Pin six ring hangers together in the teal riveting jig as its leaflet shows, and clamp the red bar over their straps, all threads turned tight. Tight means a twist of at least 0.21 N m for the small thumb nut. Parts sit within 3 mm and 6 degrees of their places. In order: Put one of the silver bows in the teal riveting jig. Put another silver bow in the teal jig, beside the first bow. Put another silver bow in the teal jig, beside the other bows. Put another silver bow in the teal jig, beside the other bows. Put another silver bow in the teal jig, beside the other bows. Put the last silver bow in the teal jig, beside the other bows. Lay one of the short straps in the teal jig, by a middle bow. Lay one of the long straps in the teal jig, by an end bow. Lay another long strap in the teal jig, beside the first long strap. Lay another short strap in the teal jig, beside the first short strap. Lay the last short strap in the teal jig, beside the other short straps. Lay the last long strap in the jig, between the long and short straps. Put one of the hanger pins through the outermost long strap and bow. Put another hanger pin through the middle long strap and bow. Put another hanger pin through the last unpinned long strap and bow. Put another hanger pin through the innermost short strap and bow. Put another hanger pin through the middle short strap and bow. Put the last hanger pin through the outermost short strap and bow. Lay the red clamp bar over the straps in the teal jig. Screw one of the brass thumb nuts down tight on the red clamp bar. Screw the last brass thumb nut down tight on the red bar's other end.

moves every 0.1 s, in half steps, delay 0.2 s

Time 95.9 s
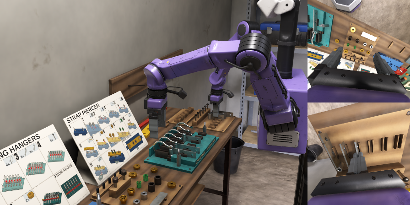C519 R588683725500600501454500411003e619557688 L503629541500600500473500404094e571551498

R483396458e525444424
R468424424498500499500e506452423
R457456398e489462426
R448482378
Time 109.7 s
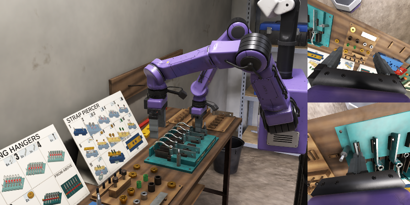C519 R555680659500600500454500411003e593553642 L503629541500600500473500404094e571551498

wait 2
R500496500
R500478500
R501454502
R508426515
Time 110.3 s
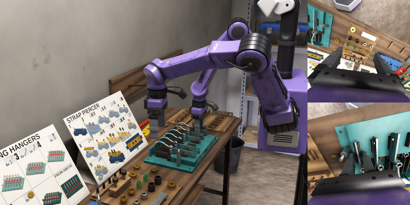C519 R555680659500600500454500411026e593552641 L503629541500600500473500404094e571551498

R518414532
R535432565
R548462591500500500500
R559488611
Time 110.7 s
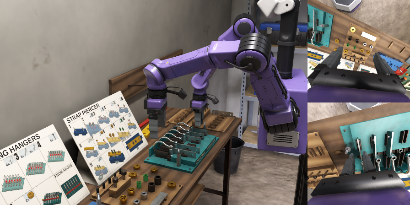C519 R556668662500600500454500411026e603546641 L503629541500600500473500404094e571551498

R561498620
R562500622
R562500621
R562500621
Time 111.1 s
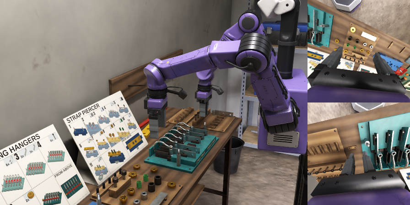C519 R566665680499600499454499411026e609544652 L503629541500600500473500404094e571551498

R562500621
R562502622
R562502622
R564500623
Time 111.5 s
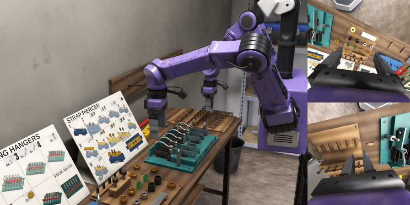C519 R576665700499600499454499411026e614545664 L503629541500600500473500404094e571551498

R564500623
R564500623
R562502621
R560514616
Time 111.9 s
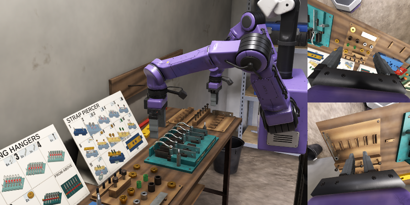C519 R586665720499600499454499411026e619549675 L503629541500600500473500404094e571551498

R553528603
R539548574
R521560542
R508556517
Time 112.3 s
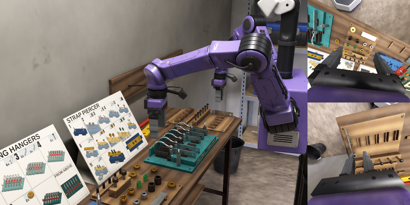C519 R596668739499600499454499411026e623555686 L503629541500600500473500404094e571551498

R501542504
R499522502
R500510500
hold
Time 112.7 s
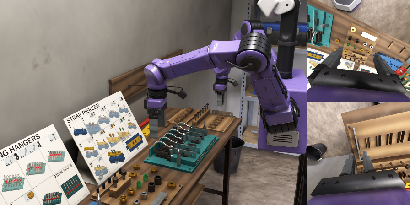C519 R597677742500600500454500411026e621560691 L503629541500600500473500404094e571551498

hold
hold
R500516500
R500532500
R500548500
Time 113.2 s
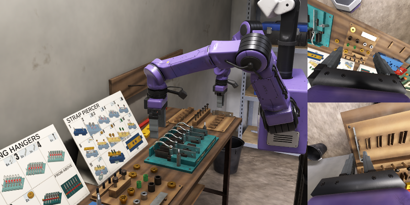C519 R597677742500600500454500411026e621560691 L503629541500600500473500404094e571551498

R500550500
R500542500
R500530500
R500516500
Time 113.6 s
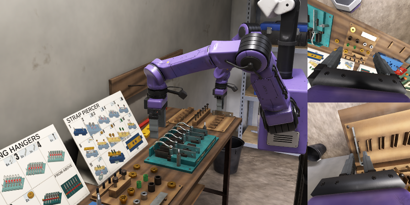C519 R597685742500600500454500411026e619565695 L503629541500600500473500404094e571551498

hold
hold
R501500498500500500474
hold
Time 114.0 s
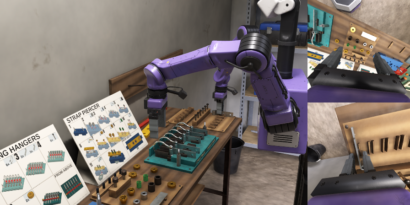C519 R597688742500600500454500411026e619566696 L503629541500600500473500404094e571551498

hold
hold
R500496500
R500474500
R500446500
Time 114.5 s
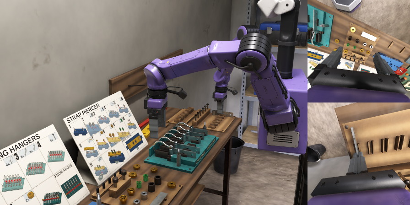C519 R597688742500600500454500411003e619566696 L503629541500600500473500404094e571551498

R500414500
R498394493
R490390472
R477398445e489434416
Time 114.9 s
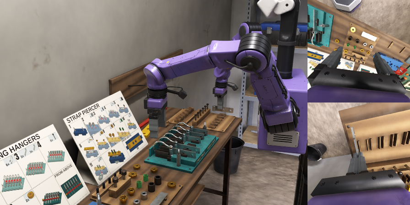C519 R597676742500600500454500411003e621559691 L503629541500600500473500404094e571551498

R460430411e471442408
R448462387e464454410
R440488372e468466418
R439498367e471472421
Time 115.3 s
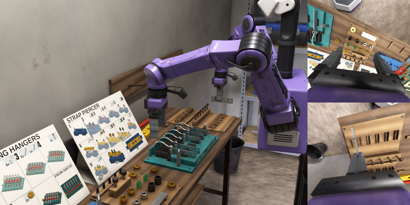C519 R592663730500600501454500411003e619549676 L503629541500600500473500404094e571550498

R440500365
R440500364
R440500364
R438500363
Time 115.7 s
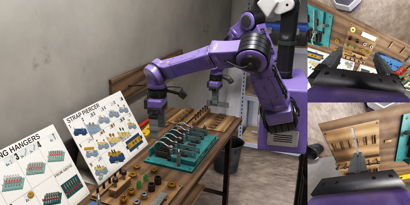C519 R582663708500600501454501411003e614544662 L503629541500600500473500404094e571551498

R440500365
R440500365
R440500365
R440500365
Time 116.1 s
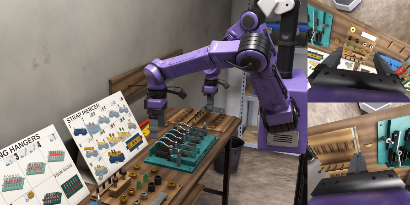C519 R571663686500600501454501411003e611543649 L503629541500600500473500404094e571551498

R440500364
R440500364
R438500363e492508456
R438500363e490506478
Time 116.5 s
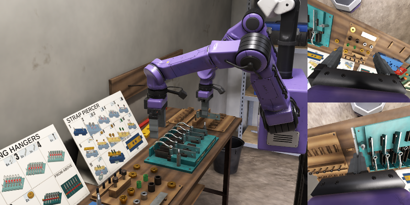C519 R561663664500600501454501411003e608543636 L503629541500600500473500404094e571551498

R438500365e487508496
R438500365e477510500
R439506367e466516502
R443514375e455522503
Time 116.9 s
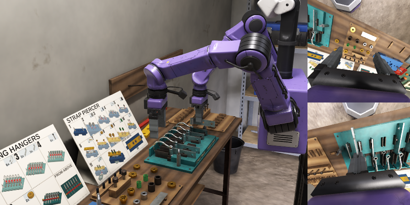C519 R551663642500600501454501411003e606545632 L503629541500600500473500404094e571551498

R455538403e445530511
R472556438e441536516
R486558469e449532516
R496546486
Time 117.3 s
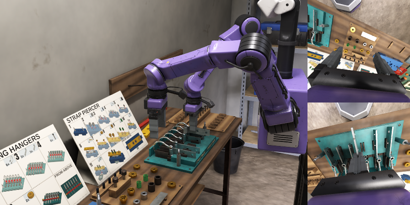C519 R543668625500600501454501411003e598549633 L503629541500600500473500404094e571551498

R499526496
hold
hold
hold
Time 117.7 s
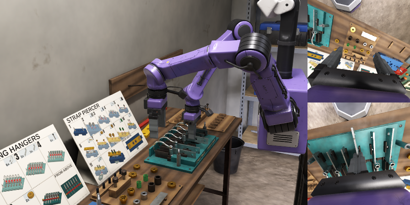C519 R543674623500600500454500411003e593553634 L503629541500600500473500404094e571551498

hold
R500508500
R500518500
R500526500
R500526500e482514505
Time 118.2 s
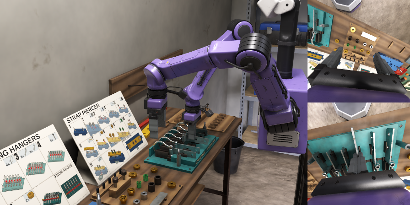C519 R543674623500600500454500411003e592553634 L503629541500600500473500404094e571551498

R502524501e483514509
R499520502e484512512
R495514503e486510511
R488506507
